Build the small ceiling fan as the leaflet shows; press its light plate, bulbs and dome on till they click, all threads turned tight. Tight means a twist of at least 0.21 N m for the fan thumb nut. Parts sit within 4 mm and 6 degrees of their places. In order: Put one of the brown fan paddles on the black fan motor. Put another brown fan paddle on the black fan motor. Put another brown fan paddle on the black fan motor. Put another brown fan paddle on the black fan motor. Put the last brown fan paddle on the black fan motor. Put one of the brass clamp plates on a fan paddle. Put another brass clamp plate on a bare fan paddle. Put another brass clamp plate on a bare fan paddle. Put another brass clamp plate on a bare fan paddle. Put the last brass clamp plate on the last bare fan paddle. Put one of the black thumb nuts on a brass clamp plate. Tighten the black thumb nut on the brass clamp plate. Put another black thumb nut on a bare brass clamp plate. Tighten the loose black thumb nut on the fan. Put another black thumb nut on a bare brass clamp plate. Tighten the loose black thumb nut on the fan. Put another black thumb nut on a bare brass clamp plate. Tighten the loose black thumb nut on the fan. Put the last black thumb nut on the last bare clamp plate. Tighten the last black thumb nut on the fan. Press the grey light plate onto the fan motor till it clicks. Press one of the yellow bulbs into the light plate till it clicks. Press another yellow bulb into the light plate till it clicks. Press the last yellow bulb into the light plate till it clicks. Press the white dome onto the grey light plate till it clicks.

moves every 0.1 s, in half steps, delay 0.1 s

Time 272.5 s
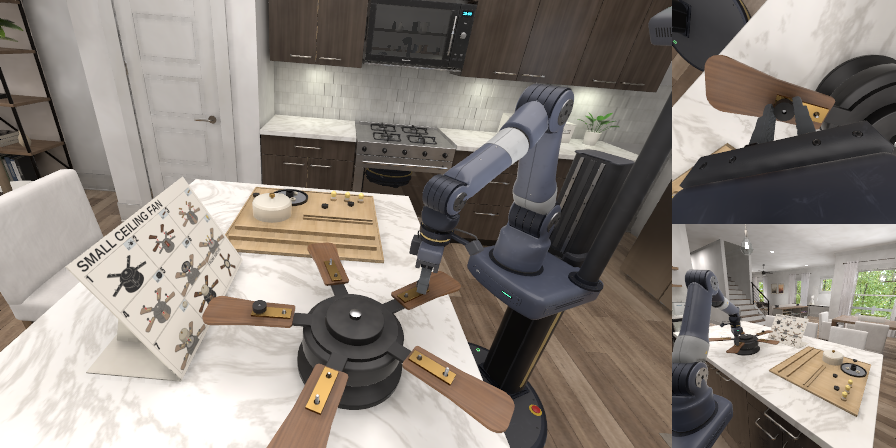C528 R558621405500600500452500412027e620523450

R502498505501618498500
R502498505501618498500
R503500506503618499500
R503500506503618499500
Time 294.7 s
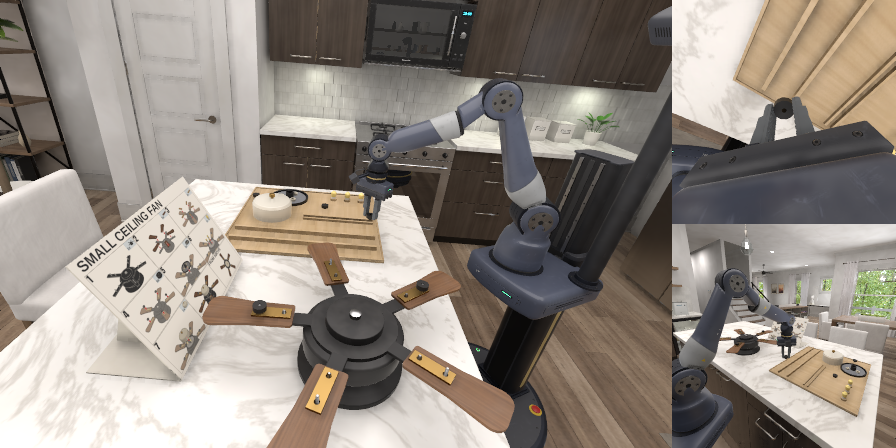C528 R537624496499600501421499562026e610524486

R520480372498428499500
R521480370500426500500
R521480370500426500500
R520478372498426499500
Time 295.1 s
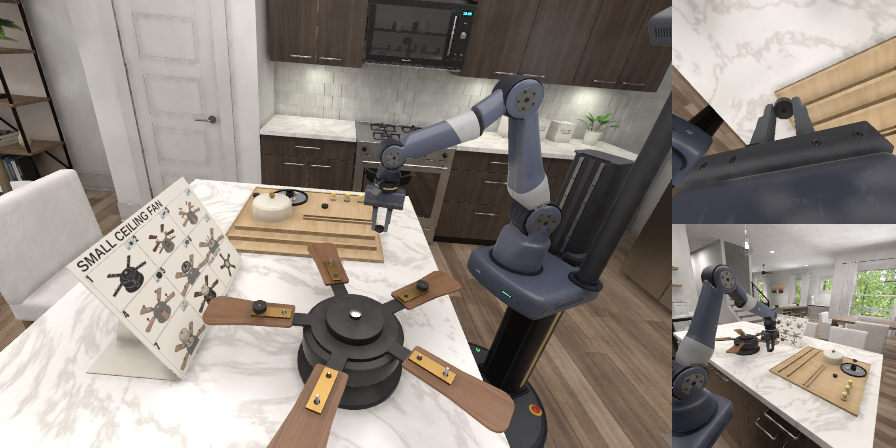C528 R541620467499600501401499511026e615521475

R520478372498428499500
R521480375499428502500
R519482374499428502500
R520482372498428499500
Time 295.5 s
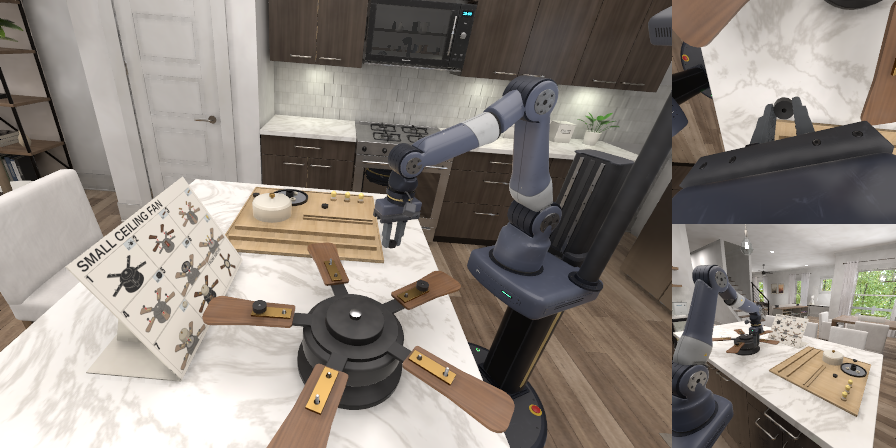C528 R544615439499600501410499457026e618520465

R520484372498428499500
R519486374500428500500
R520488372500426500500
R520488369500426500500
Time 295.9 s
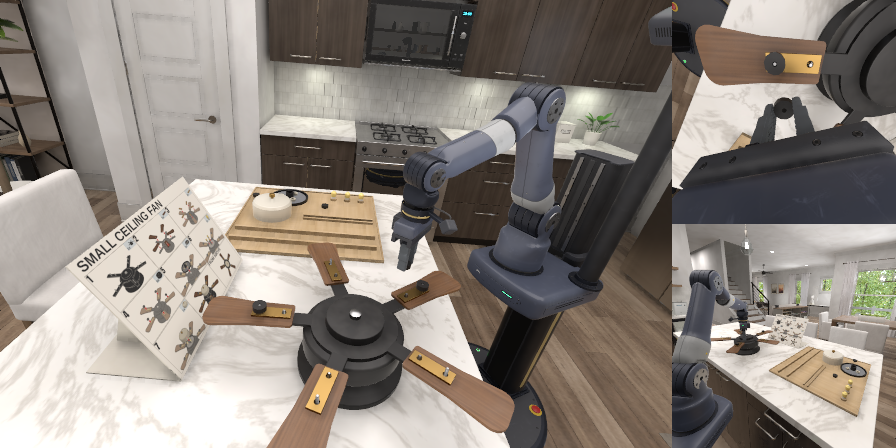C528 R548612411499600501446500416026e617523454

R519488371498426499500
R519490374498428499500
R520490372499426502500
R520488372499428502500
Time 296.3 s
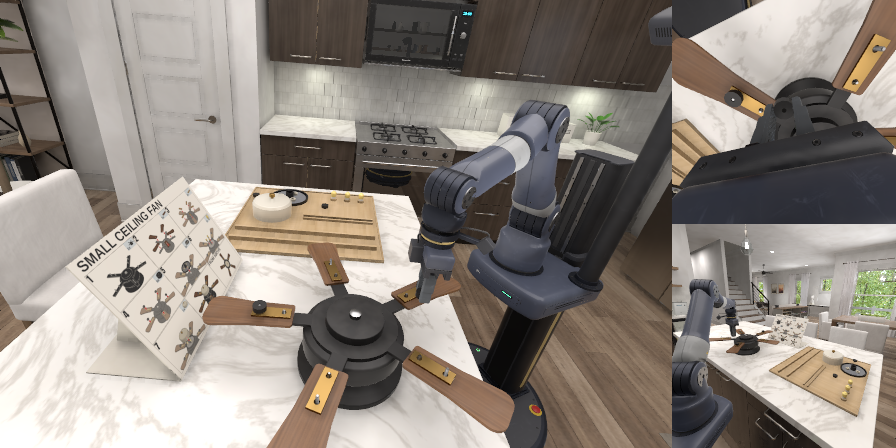C528 R552610381499600501499501400026e614531439

R519490383498434499500
R516492397498440499500
R511492422500454500500
R508492448499468502500
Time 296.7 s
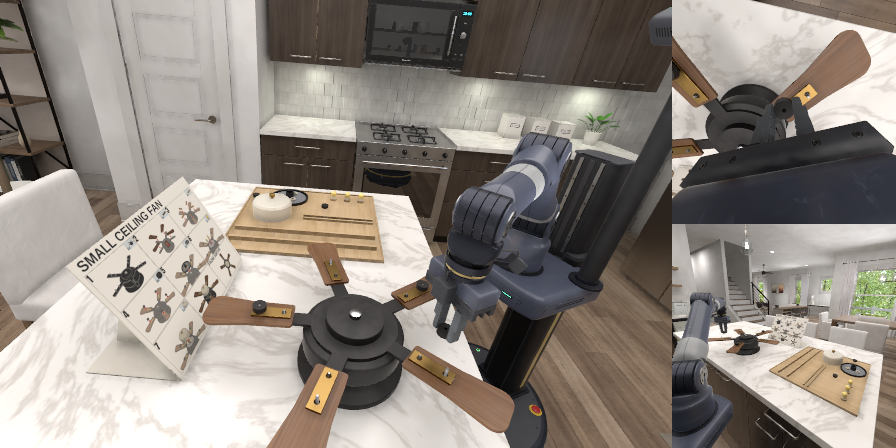C528 R555609357499600500546501411026e611545423

R505494466497478501500
R504496480498486499500
R502498488500492500500
R502496492500496500500
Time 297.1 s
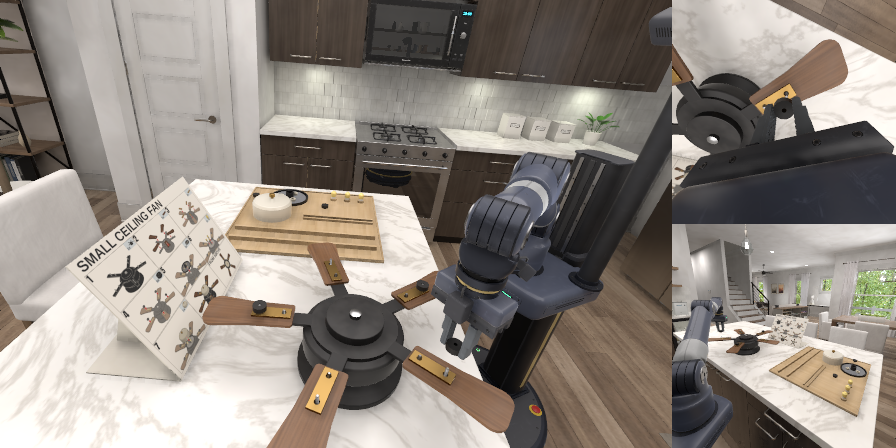C528 R556608349499600500558501419026e609554416

R502496496500498500500
hold
hold
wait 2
R502498505
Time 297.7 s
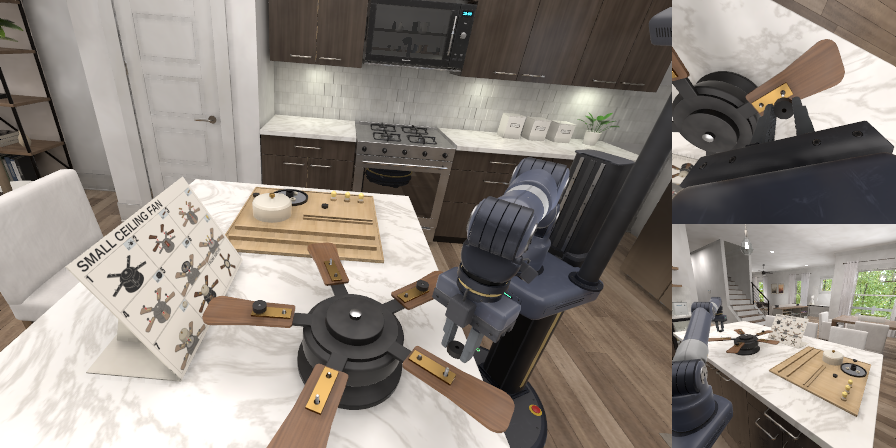C528 R556608348499600500560501420026e609556415

R501498507
R500496509
hold
R501498503
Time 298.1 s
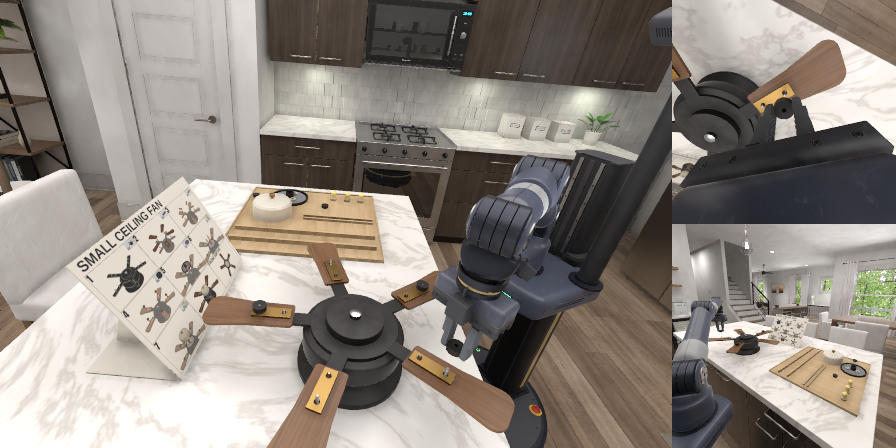C528 R556608349499600500560501420026e609555415

hold
hold
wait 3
R501514503
R499530502
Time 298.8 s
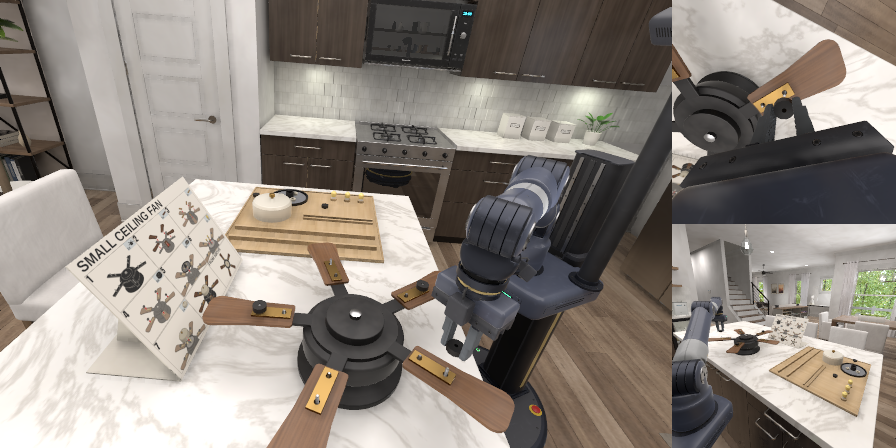C528 R556608349499600500560501420026e609555415

R499536502
R499534502
R499524502497500501500
R501514503
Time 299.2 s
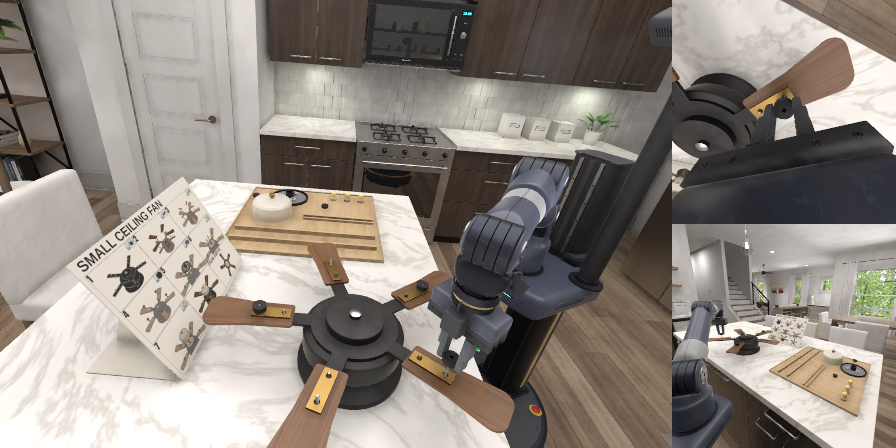C528 R555615348499600500560501420026e609555415

R501508503
R501506503500500500500
hold
R503500504
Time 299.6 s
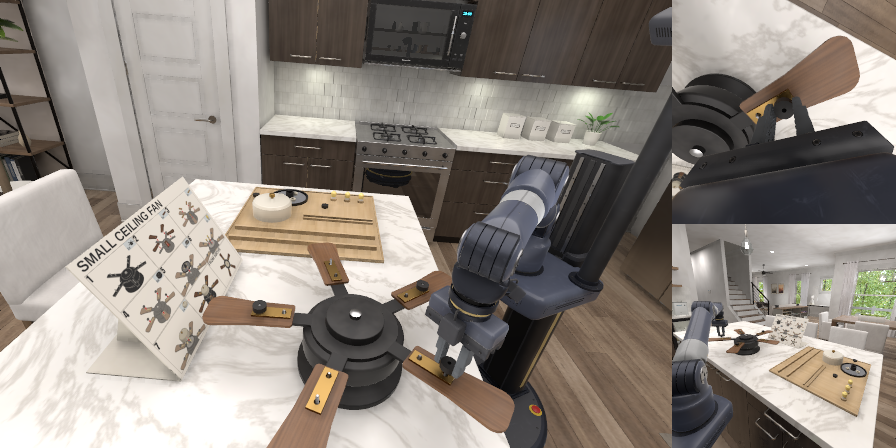C528 R555618348499600499560500420026e609555415

R501500503
hold
hold
hold
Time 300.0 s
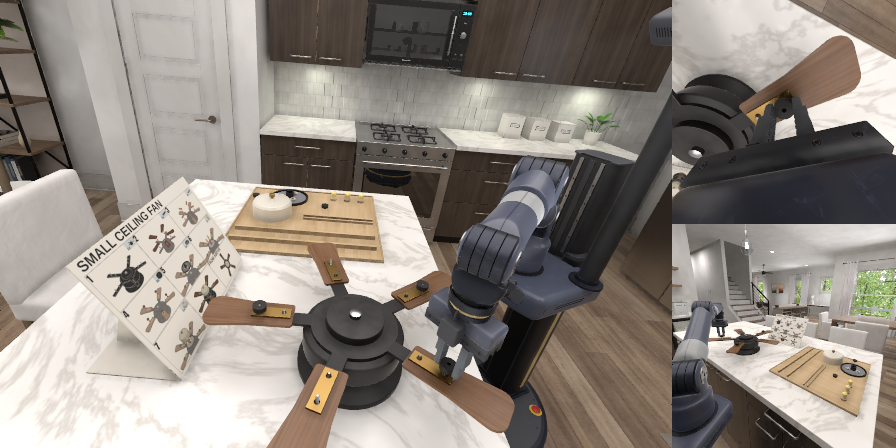C528 R555619348499600499560500420026e609555415

hold
R503504504
R501508503
R501508503
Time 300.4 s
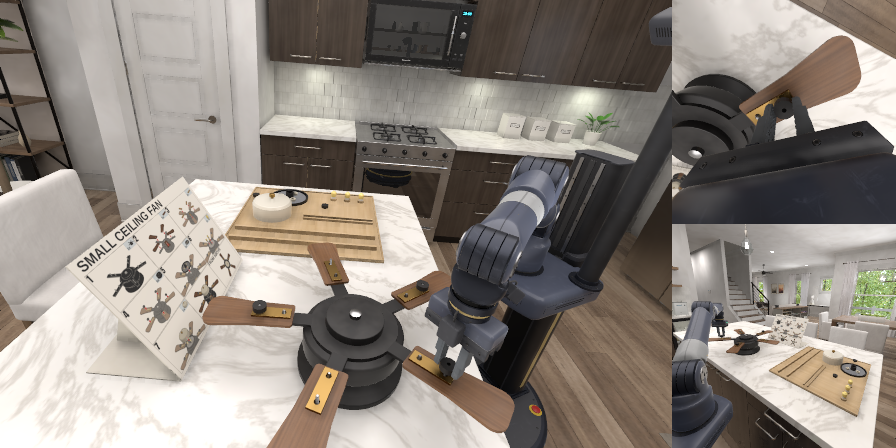C528 R555619348499600499560500420026e609555415

R501506503500506500500
R501504503500532500500
R501504503500562500500
R501504503502590501500
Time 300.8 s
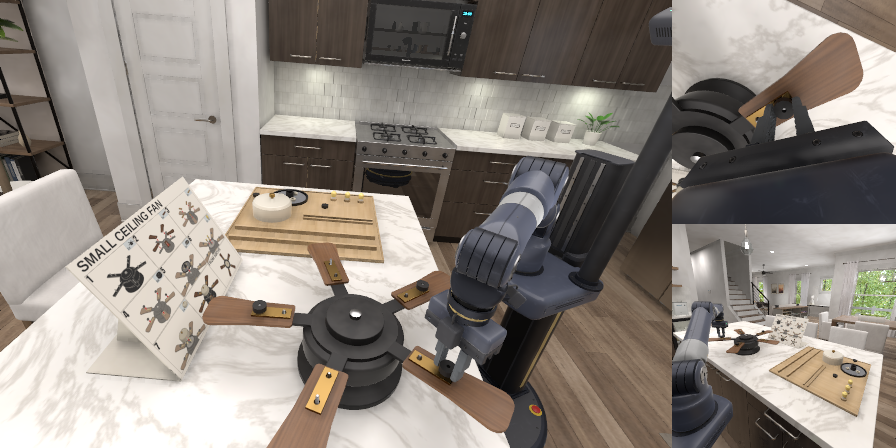C528 R555620348499600499551500414026e609555415

R501504503502608501500
R501504503500616500500
R501504503500618500500
R501504503503618499500
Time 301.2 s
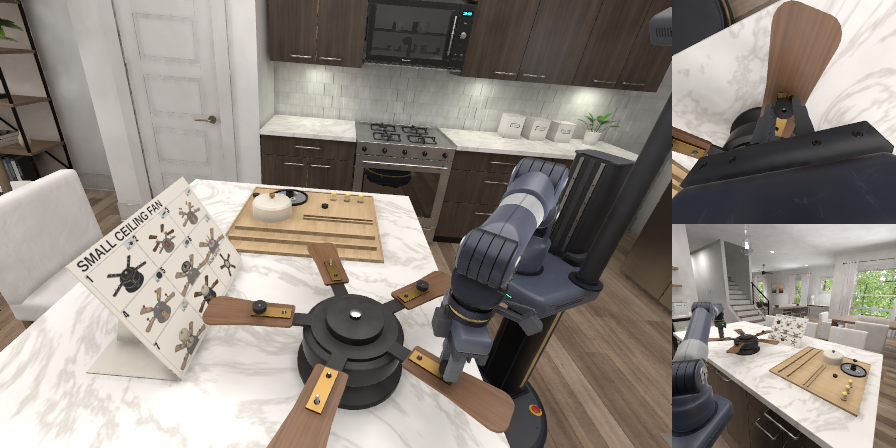C528 R555620348499600500479500402026e609556415

R501504503503618499500
R501504503500618500500
R501504503500618500500
R500504504501618498500
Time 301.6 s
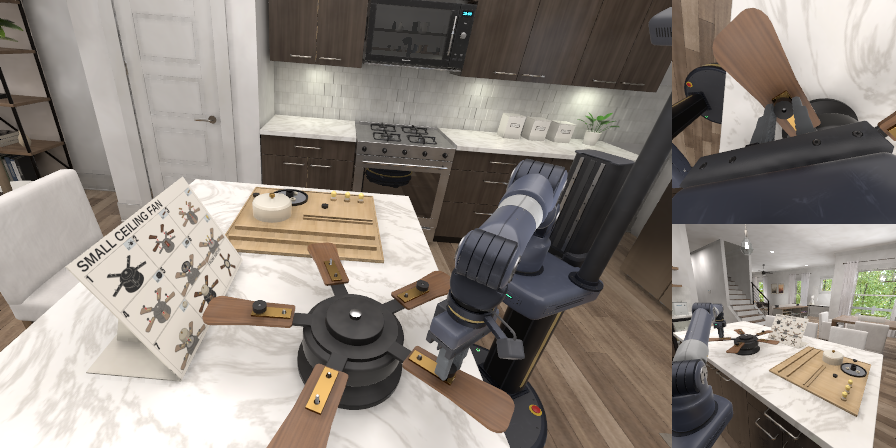C528 R555620348499600500412500452026e608557414

R500504504501620498500
R500504504501618498500
R501504503501618498500
R501504503501616498500
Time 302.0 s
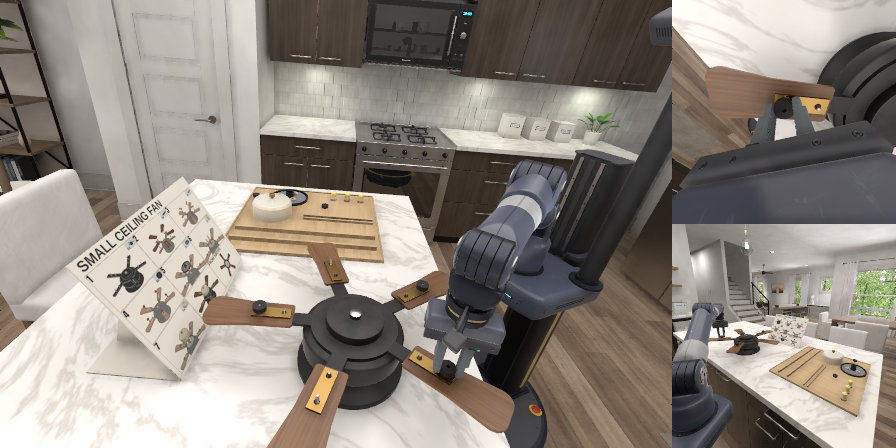C528 R555620348500600500407500537026e608557415

R501504503501618498500
R500504504501618498500
R500504504500618500500
R500504504500618500500
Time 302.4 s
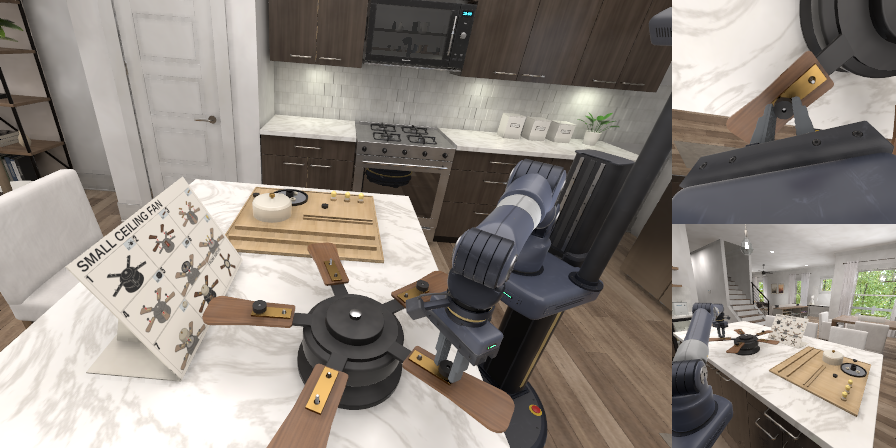C528 R555620348501600499469501595026e608557415

R501502503500618500500
R501502503500618500500
R501502503500616500500
R501502503500618500500
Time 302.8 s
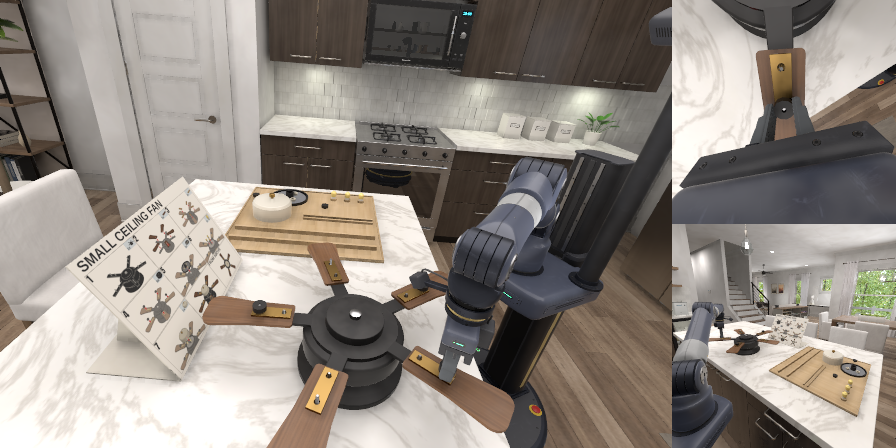C528 R555620348500600499552501585026e608556415

R501502503500618500500
R501500503500618500500
R501500503500614500500
R501500503500602500500
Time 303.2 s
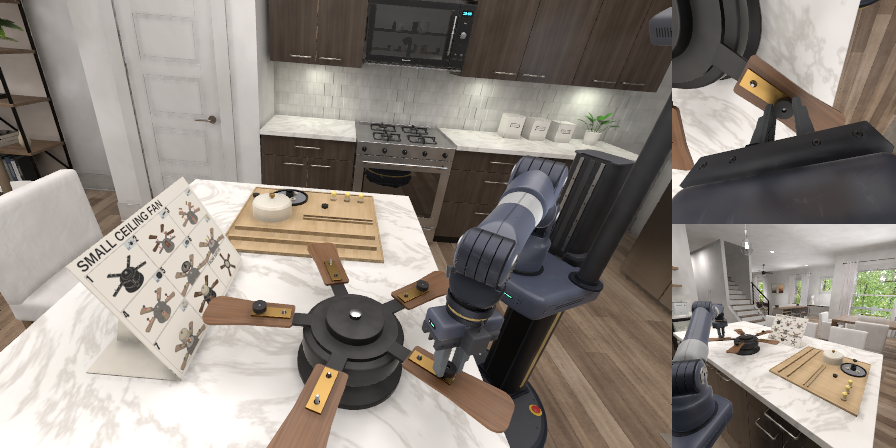C528 R555620348499600499599501515026e609555415

R501500503500580500500
R501500503500544500500
R501500503500516500500
hold
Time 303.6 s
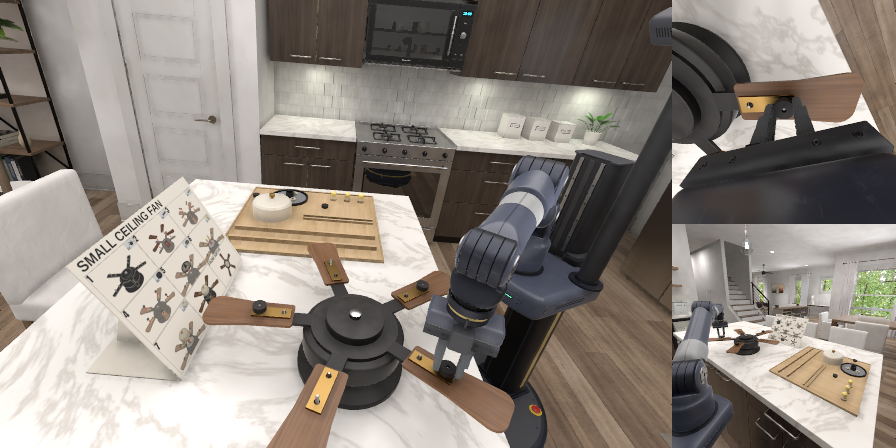C528 R555620348499600499591501458026e609555415

hold
R501500503500468500511
R501500503500434500500
R501500503500406500500
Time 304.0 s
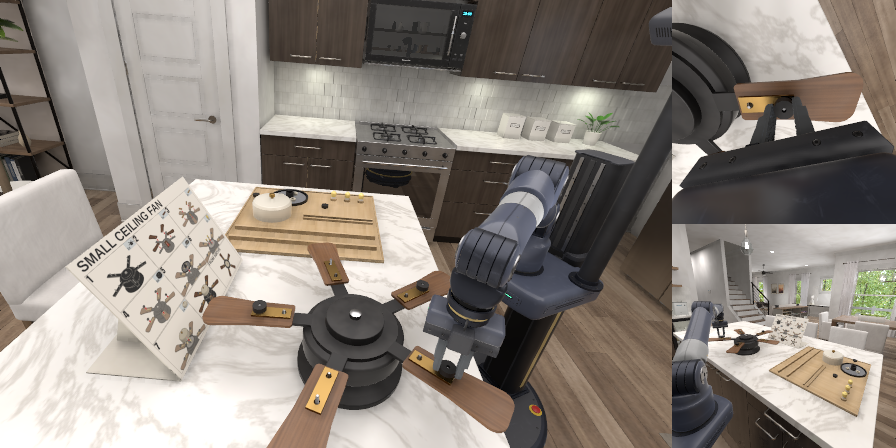C528 R555620348499600499593501464026e609555415

R501498503500390500500
R501496503498384499500
R501496503498382499500
R501498503500384500500
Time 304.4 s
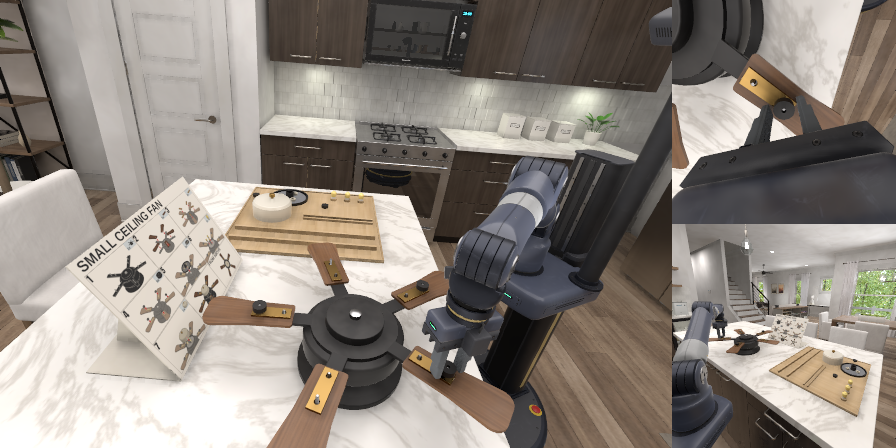C528 R555621348500600499592501540037e609555415

R501498503500384500500
R501498503500384500500
R501498503500384500500
R501498503500384500500
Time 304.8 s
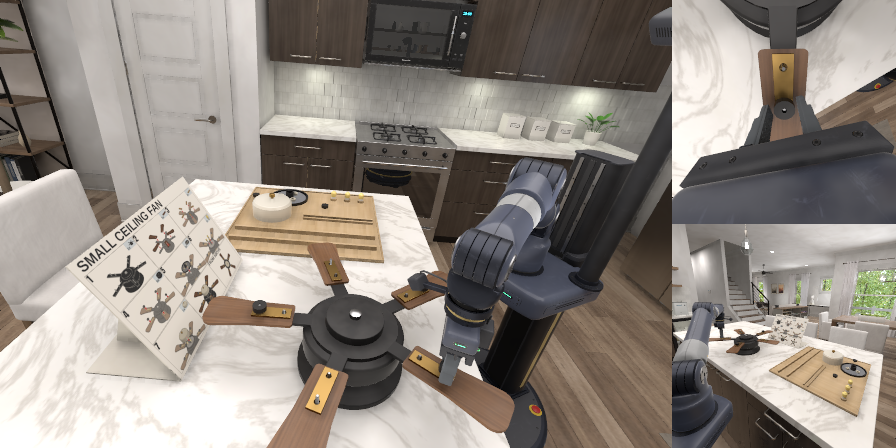C528 R555621348501600499529501596037e608556415

R501498503499382502500
R503498504499382502500
R504498502500382500500
R501498503500382500500
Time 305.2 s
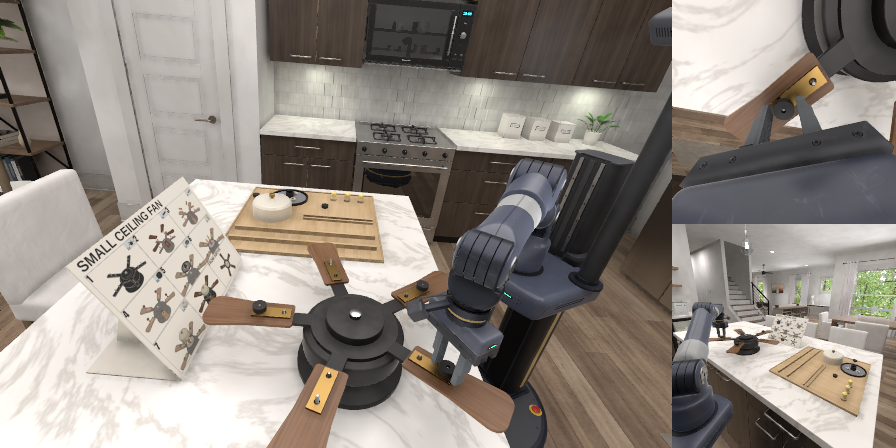C528 R555621348500600500445500584037e608557415

R501498503498382499500
R501496503498384499500
R501498503500384500500
R501498503499384502500
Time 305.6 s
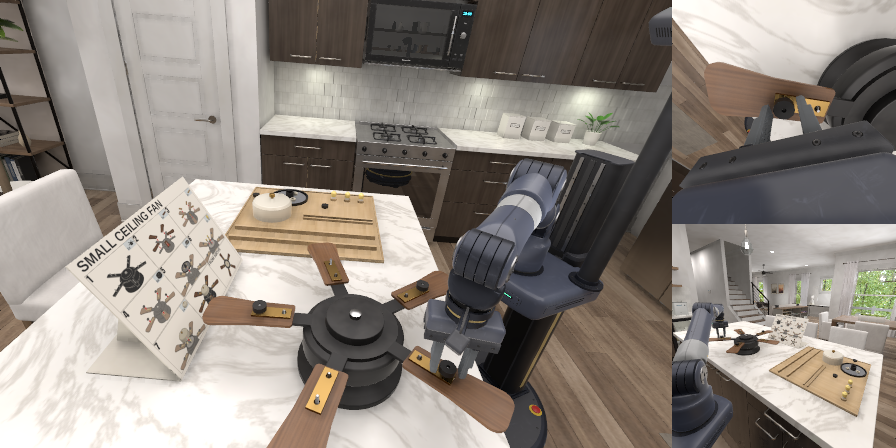C528 R555620348500600500401500511037e608557415

R503498504499382502500
R503498504500382500500
R501498503500384500500
R501498503498384499500
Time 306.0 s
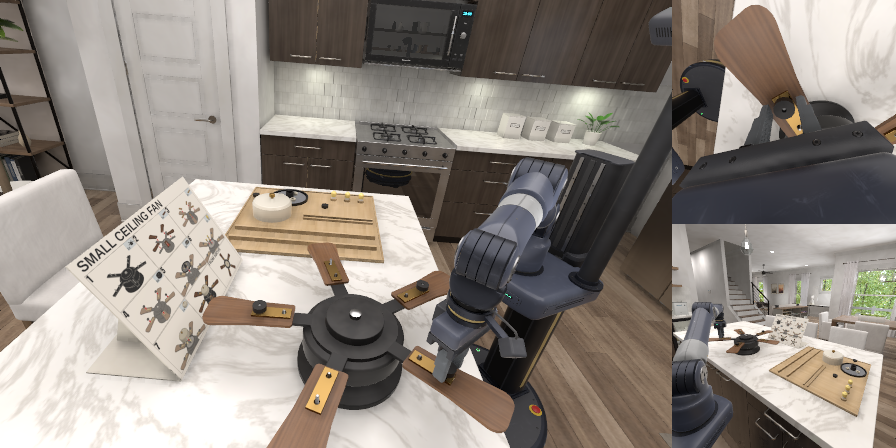C528 R555621348500600500428500431037e608556415

R501496503498386499500
R501498503500402500500
R501498503500426500481
R501498503500486500500
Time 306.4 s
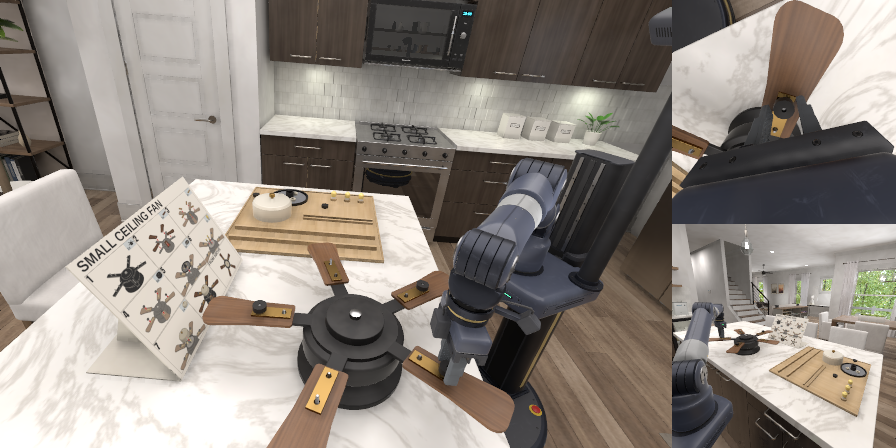C528 R555621348500600500501500400037e608557415

R501498503500548500500
R501498503500588500500
R501498503500608500500
R501498503500616500500
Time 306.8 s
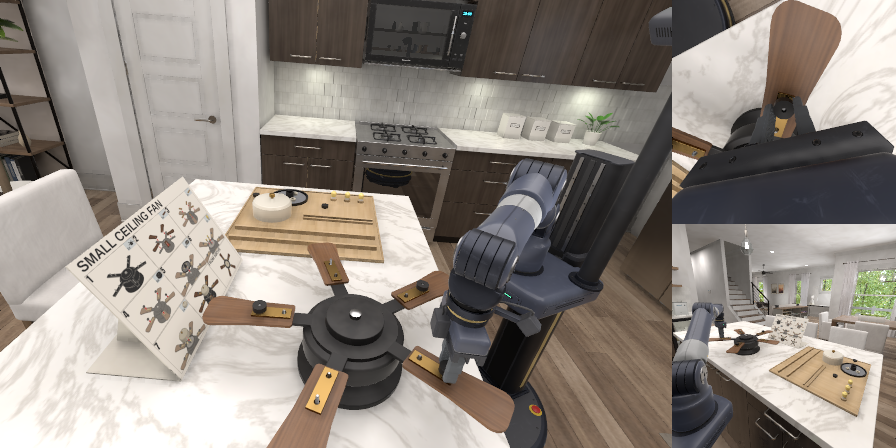C528 R555620348500600500479500402027e608557415

R501498503500616500500
R501498503502616501500
R501498503502618501500
R501498503500618500500
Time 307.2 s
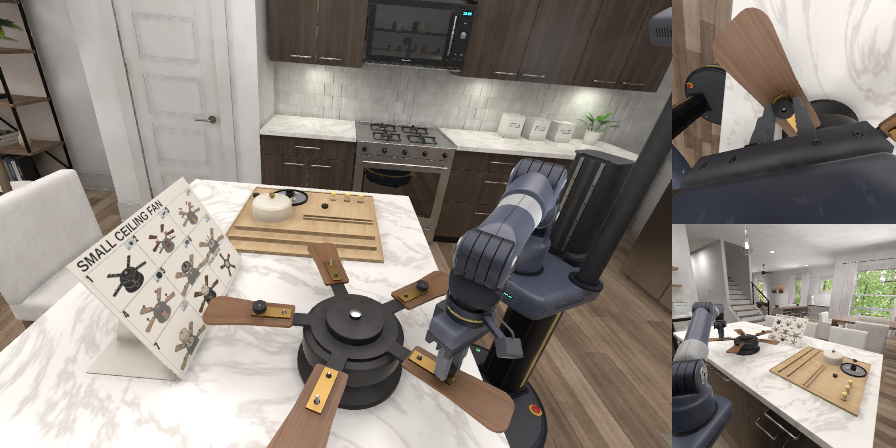C528 R555621348500600500412500452027e608557415

R501498503500618500500
R501498503500616500500
R501498503500616500500
R501498503500618500500
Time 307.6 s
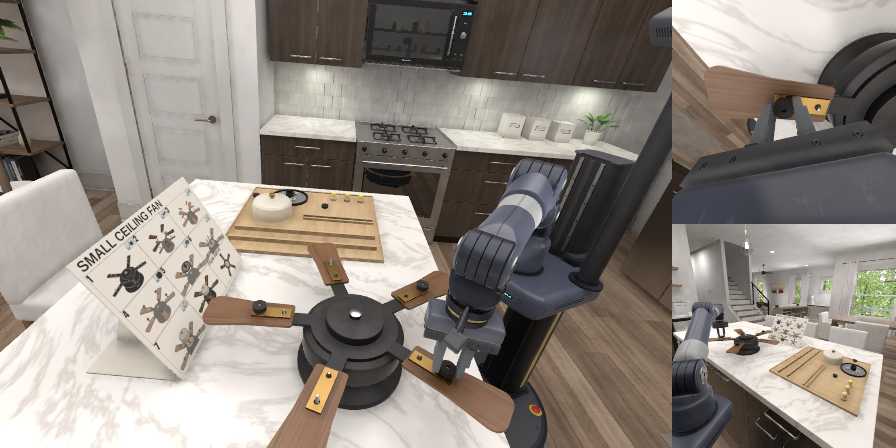C528 R555621348500600500407500537027e608556415

R501498503500616500500
R501498503500618500500
R501498503500616500500
R501498503500618500500
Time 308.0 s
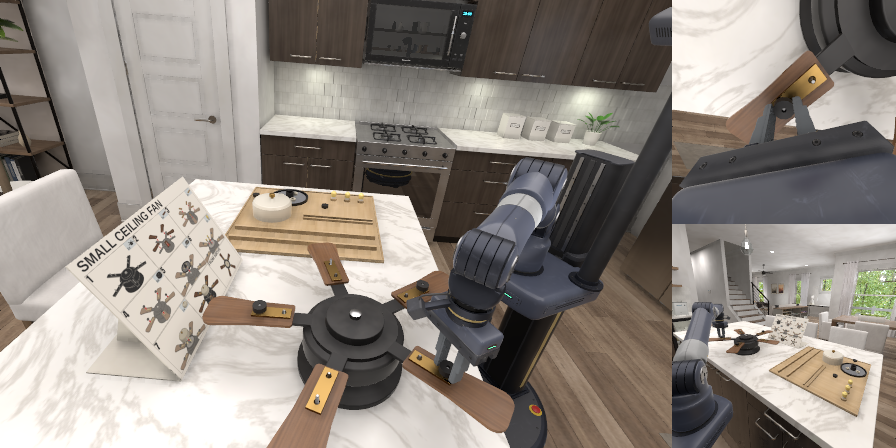C528 R555621348500600499469501595027e608556415

R501500503500616500500
R501500503500618500500
R501500503501618498500
R501500503501616498500
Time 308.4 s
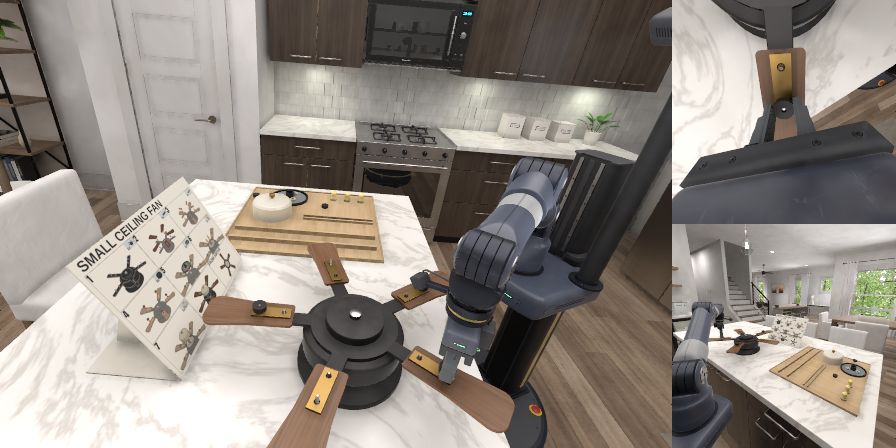C528 R555621348499600499553501585027e608556415

R501500503501618498500
R501500503500616500500
R501500503500614500500
R501500503501600498500
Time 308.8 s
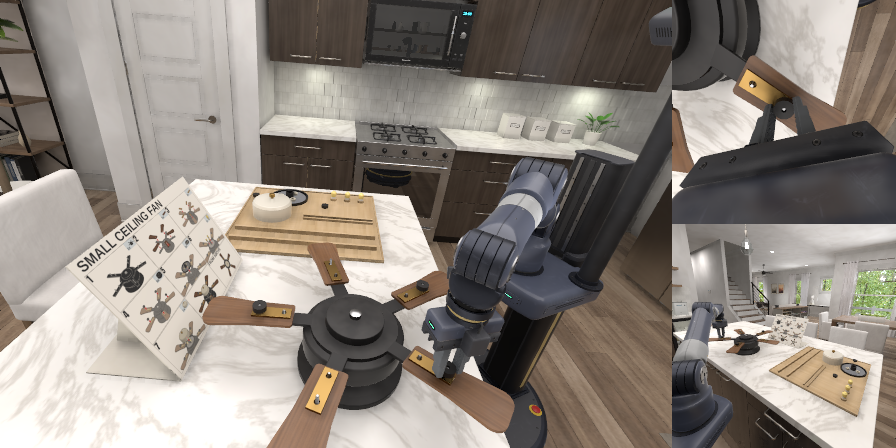C528 R555621348499600499599501514027e608556415

R501498503501580498500
R501498503500544500500
R501498503500516500500
hold
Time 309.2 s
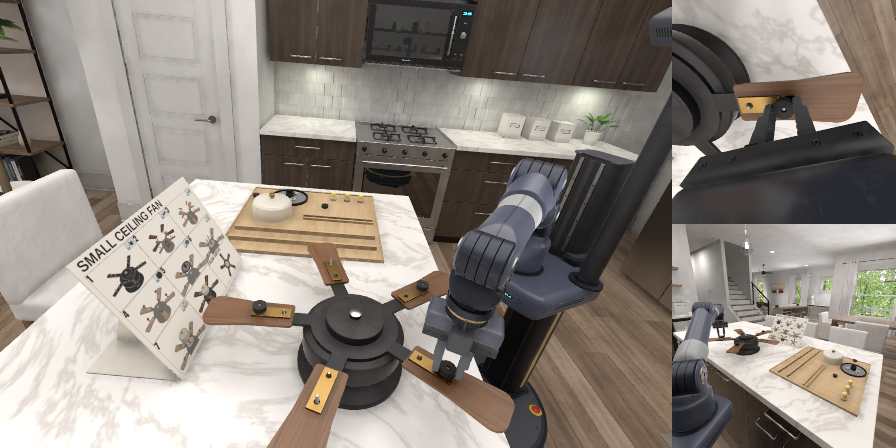C528 R555621348500600500591500457027e608556415

hold
R501498503500468500510
R501498503500432500500
R501498503500406500500
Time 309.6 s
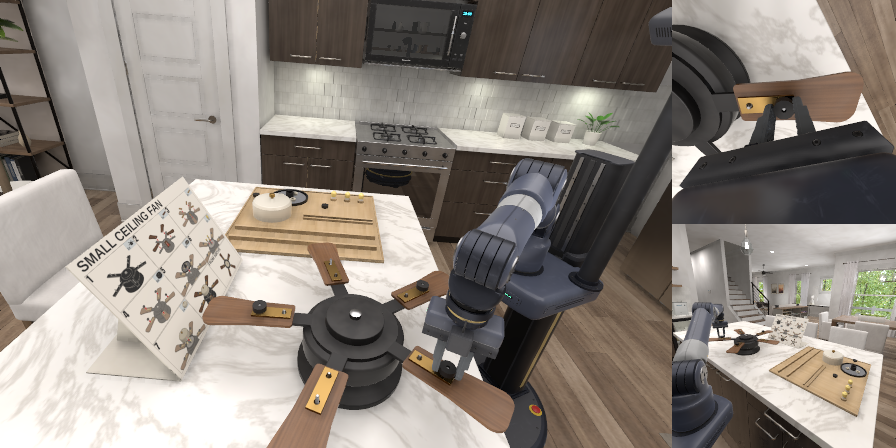C528 R555621348500600500593500464028e608557415

R501498503498392499500
R501498503498386499500
R500498504500384500500
R503498504500382500500
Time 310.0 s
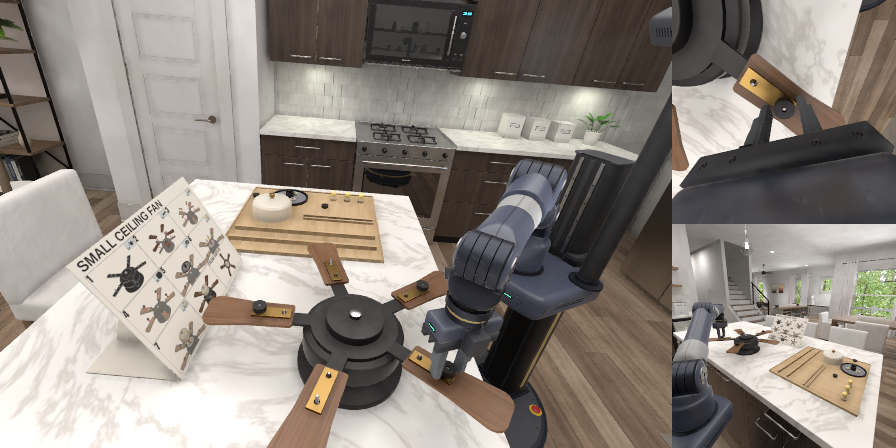C528 R555621348500600500592500539037e608557415

R503498504498384499500
R501498503498384499500
R501498503500382500500
R501498503499384502500
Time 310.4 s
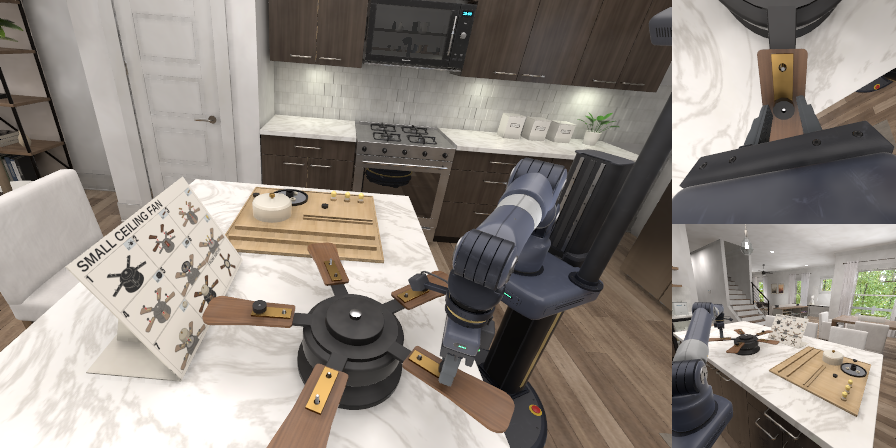C528 R555621348500600500529500596037e608557415

R501498503498384499500
R503498504500384500500
R501498503500384500500
R501496503500384500500
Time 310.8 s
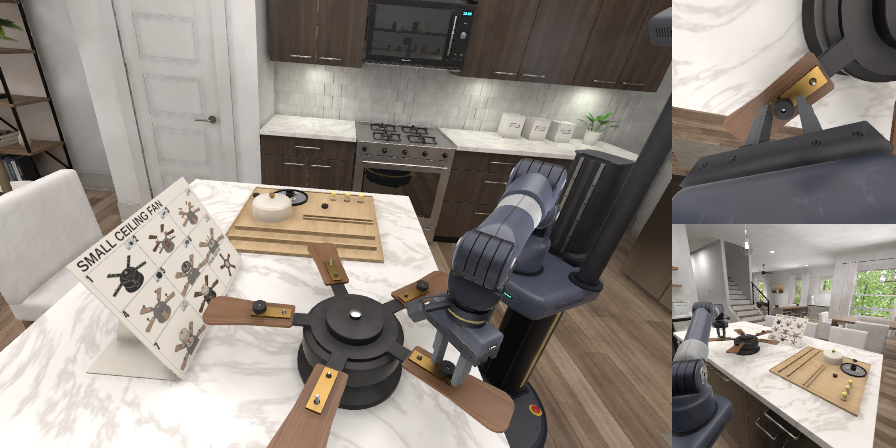C528 R555621348500600500445500584037e608556415

R501498503500384500500
R501498503498384499500
R503498504498384499500
R501498503500384500500
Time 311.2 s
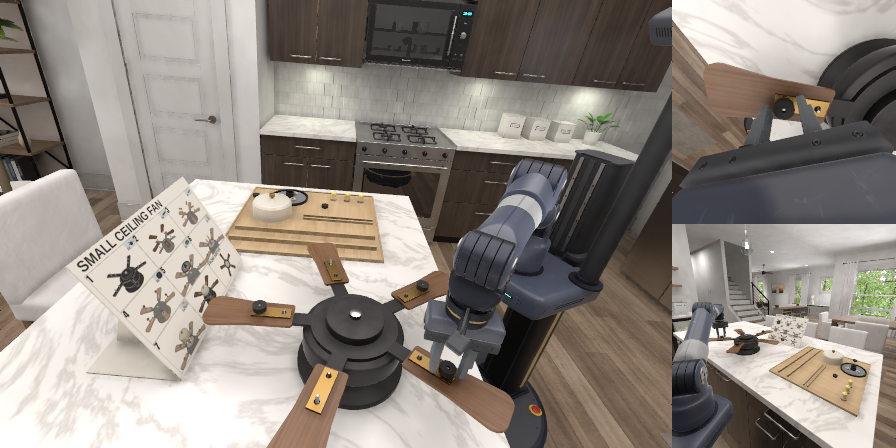C528 R555621348500600500401500511037e608557415

R501498503499382502500
R501498503499384502500
R503496504500384500500
R503498504500384500500
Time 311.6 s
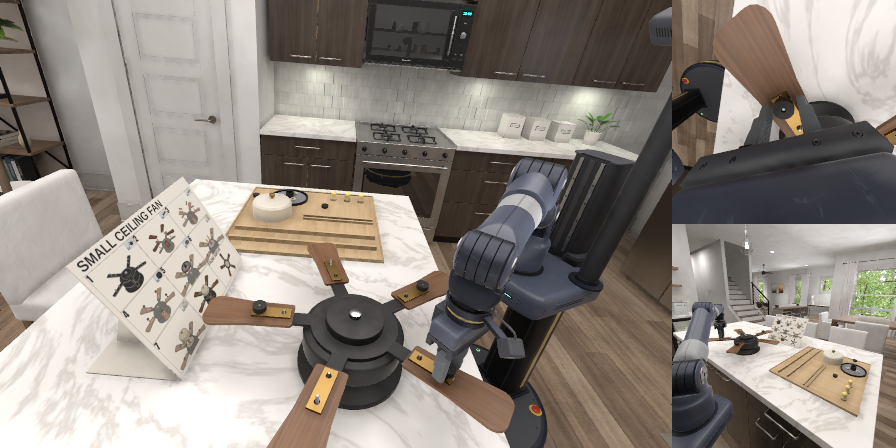C528 R555621348499600500428499431037e608556415

R501500503498386499500
R501498503498400499500
R501498503500426500481
R501498503500486500500
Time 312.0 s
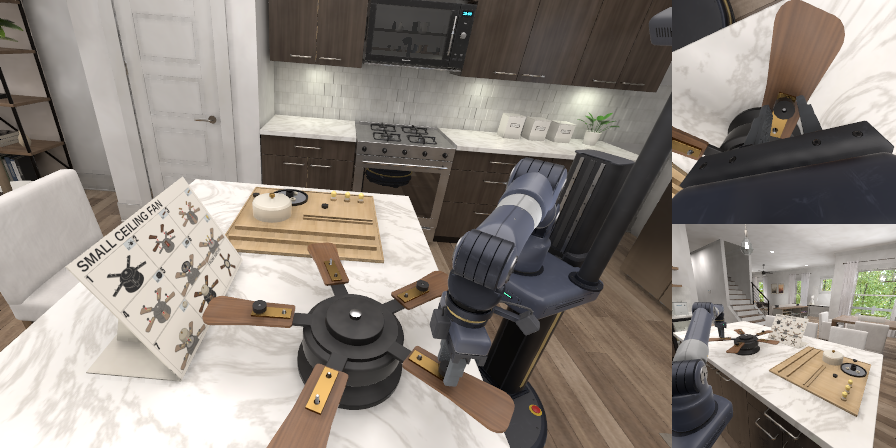C528 R555621348500600500501500400037e608556415

R501498503500548500500
R501498503500588500500
R501498503500608500500
R501498503502616501500
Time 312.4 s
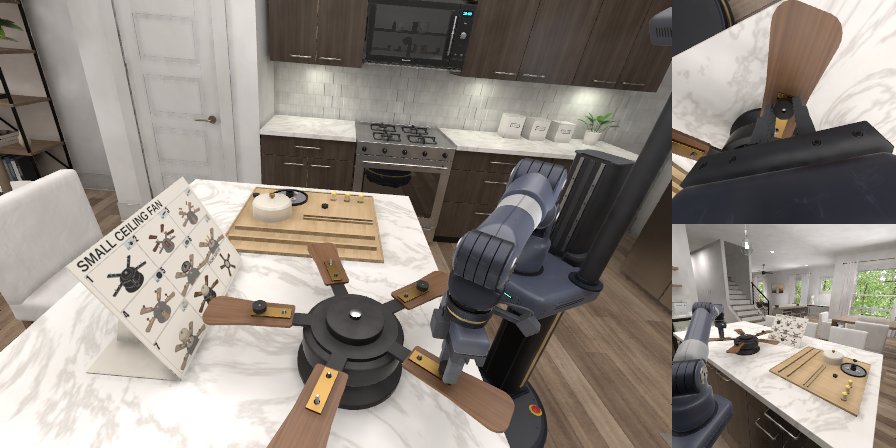C528 R555621348500600500480500402027e608557415

R501498503502618501500
R501498503502616501500
R501498503500616500500
R501498503500616500500
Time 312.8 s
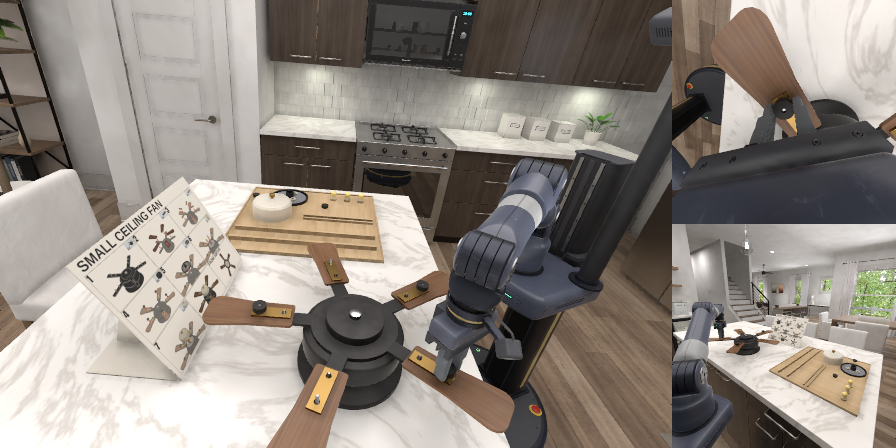C528 R555621348500600500412500453027e608556415

R501498503500616500500
R501498503500618500500
R501498503500616500500
R501498503500618500500
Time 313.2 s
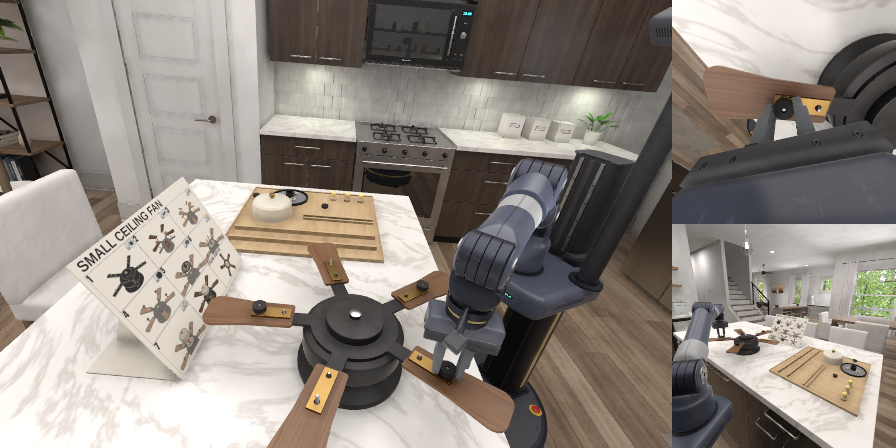C528 R555621348500600500407500536027e608556415

R501498503500618500500
R501498503500618500500
R501498503500618500500
R501498503500616500500
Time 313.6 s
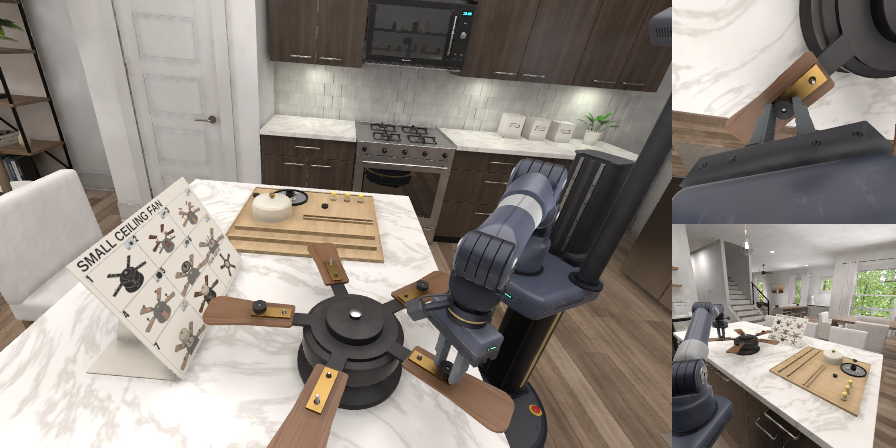C528 R555621348500600500469500595027e608556415

R501498503500616500500
R501498503500616500500
R501498503500616500500
R501498503500618500500
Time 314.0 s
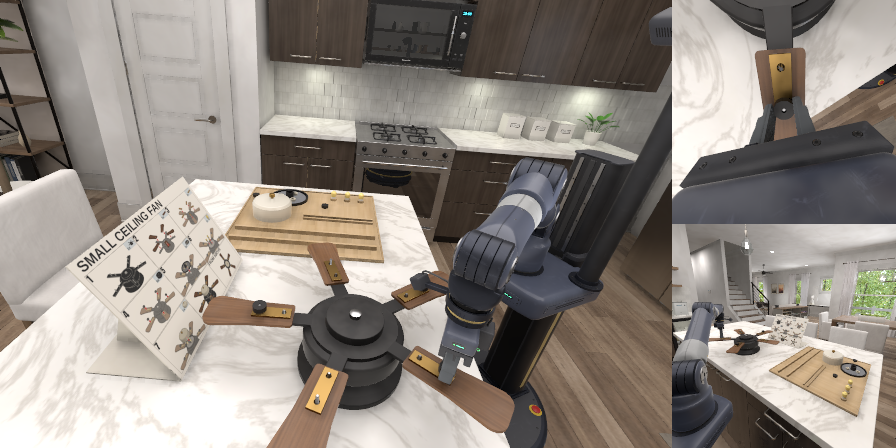C528 R555621348500600499553501585027e608556415

R501498503500618500500
R501498503501616498500
R501498503501612498500
R501498503500600500500
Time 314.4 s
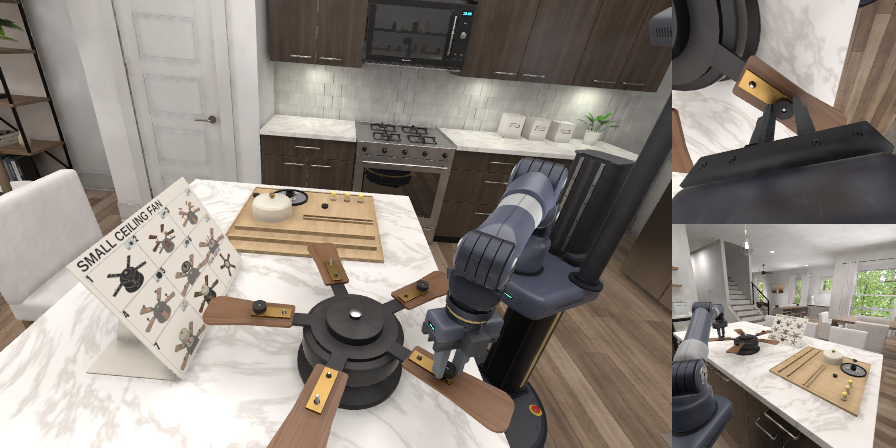C528 R555621348500600499599500514027e608556415

R501498503500580500500
R501498503500546500500
R501498503500516500500
hold
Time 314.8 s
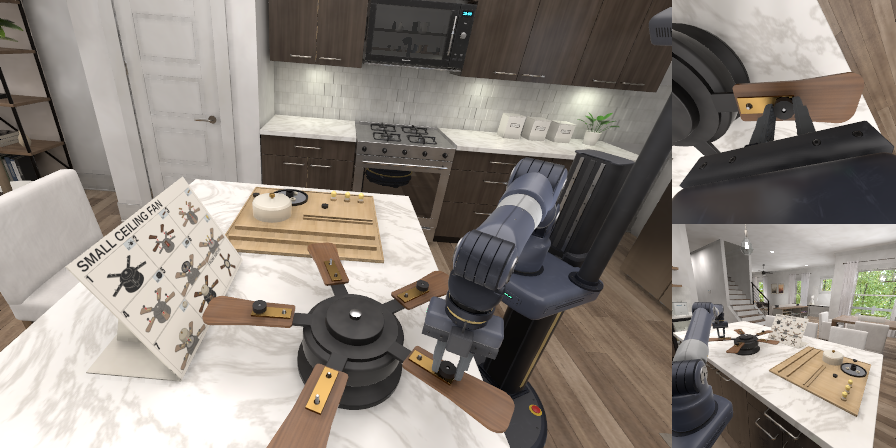C528 R555621348500600499591500458027e608556415

hold
R501498503500468500510
R501498503500434500500
R501498503500408500500
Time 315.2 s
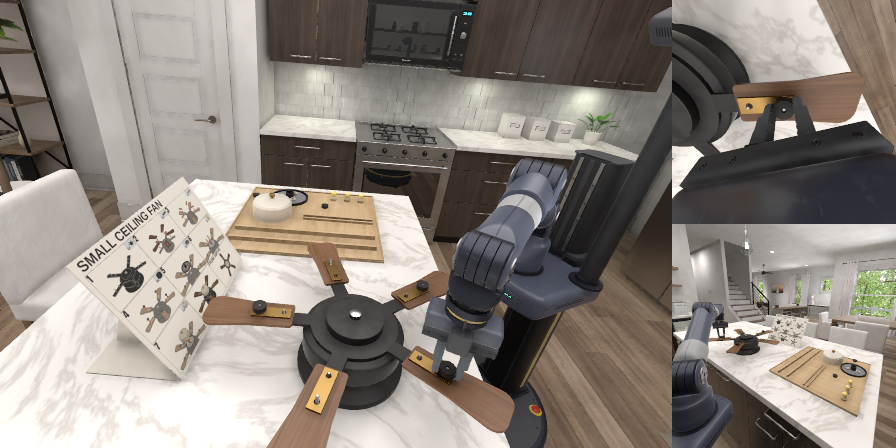C528 R555621348500600500593500465032e608557415

R503498504500392500500
R503498504500386500500
R501498503498384499500
R501498503498384499500
